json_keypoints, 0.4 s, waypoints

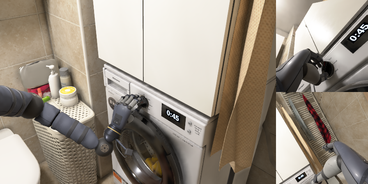R 470 -26 1026, 16 96 -21, 93 -8 36, 96, tips 15 -12 123, 21 106 124, 4 106 125, -13 107 122, -28 104 102. L 473 617 776, 55 83 1, -6 6 -100, 24, tips 16 -27 124, 21 -68 125, 4 -65 124, -12 -63 122, -27 -65 109. Camera 539 -253 1352, -7 86 -51, 100 7 -1
{"right": {"points": [450.9, -141.4, 1051.0, 416.0, -21.2, 1005.3, 524.0, -30.1, 1046.6], "thumb": [14.9, -12.0, 123.1], "index": [21.1, 105.6, 124.2], "middle": [3.9, 106.3, 125.3], "ring": [-12.6, 106.7, 121.6], "little": [-28.2, 104.3, 102.2]}, "left": {"points": [407.0, 517.0, 774.1, 471.7, 618.4, 753.7, 474.4, 615.9, 797.9], "thumb": [16.4, -27.4, 123.9], "index": [20.7, -68.0, 125.0], "middle": [4.3, -65.5, 124.1], "ring": [-12.2, -63.0, 121.5], "little": [-27.3, -65.1, 109.1]}}

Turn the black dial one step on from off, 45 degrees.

{"right": {"points": [450.5, -141.8, 1051.2, 415.7, -21.5, 1005.5, 523.7, -30.5, 1046.8]}, "left": {"points": [405.2, 515.1, 775.7, 470.2, 616.4, 755.2, 472.2, 614.3, 800.2], "thumb": [15.0, -26.6, 124.3], "index": [21.6, -67.9, 125.3], "middle": [4.3, -67.1, 125.0], "ring": [-12.2, -62.7, 121.5], "little": [-27.0, -64.8, 109.1]}}
